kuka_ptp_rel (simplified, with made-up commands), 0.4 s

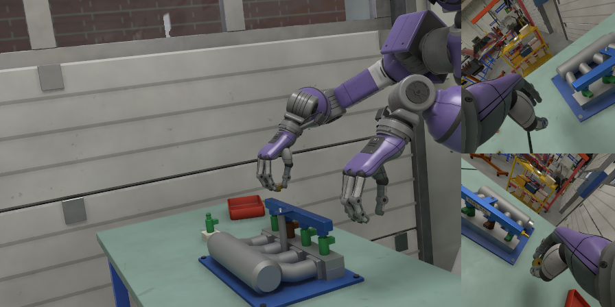R joints 62 57 -45 115 39 -75 50, 516 -247 135, 0 1 -100, 100 -5 0, 17, tips 15 32 124, 22 63 125, 4 65 126, -13 59 122. L joints 63 28 -29 100 28 -88 27, 586 173 160, 0 0 -100, -100 6 0, 36, tips 15 -22 124, 21 -72 126, 4 -72 125, -12 -73 122. Torso joints 458. Camera 1187 887 437, -43 -89 -15, -89 45 -12

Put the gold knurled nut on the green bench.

R: PTP_REL {A1 -8.06, A2 -3.38, A3 -2.89, A4 -7.29, A5 -9.68, A6 10.01, A7 1.74}
R: GRIP(1.8)
R: SET_thumb({thumb_x -0.1, thumb_y 2.6, thumb_z -0.8})
R: SET_index({index_x -0.4, index_y -2.4, index_z 0.1})
R: SET_middle({middle_x 0.4, middle_y -1.0, middle_z 0.0})
L: PTP_REL {A1 -0.02, A2 0.01, A3 0.00, A4 0.11, A5 -0.02, A6 -0.06, A7 0.04}
L: GRIP(35.6)
